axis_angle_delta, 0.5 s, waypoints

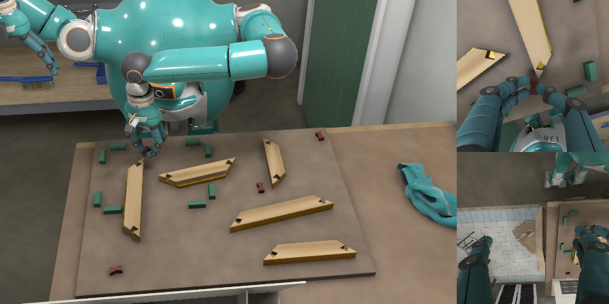R 291 -330 270, 0 0 -100, 0 100 0, 126, tips 0 -75 146, 12 74 147, -12 74 147. L 366 -67 69, 1 -2 -100, -41 -91 2, 8, tips 0 13 145, 12 -13 147, -12 -12 146. Base. Camera 1339 38 950, -73 7 -68, 10 100 0

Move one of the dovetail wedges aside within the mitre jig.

right position: 0.0 0.0 0.0; rotation: -0.95 0.32 0.06 0.1
left position: 1.3 3.2 -3.5; rotation: 0.00 0.84 0.54 0.3; gripper: 0.0; thumb: 0.0 -0.8 -0.3; index: 0.0 0.7 -0.3; middle: 0.0 0.5 -0.2
base: 0.0 0.0 0.0
